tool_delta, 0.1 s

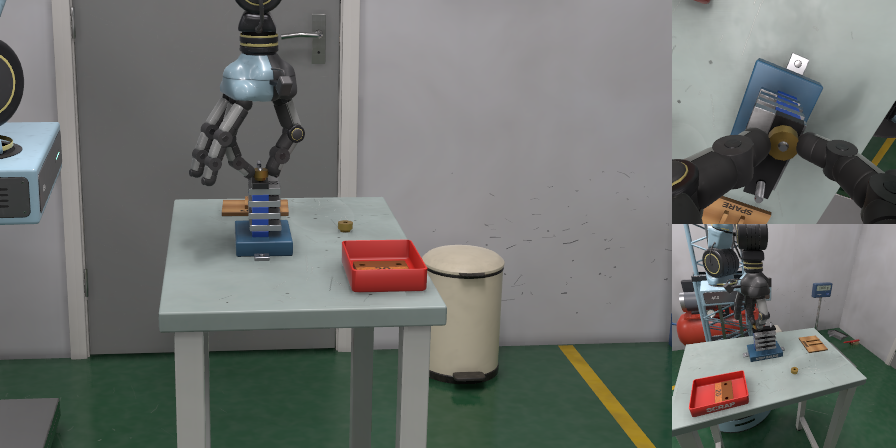R -115 391 1728, 0 100 0, -91 0 -42, 19, tips 0 -23 176, 30 95 177, 0 19 177, -30 94 177. Camera 533, 0 27 96, 100 -1 0

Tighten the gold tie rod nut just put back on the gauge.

R500501500500500496485t500504499i500500500m500494498r500500500
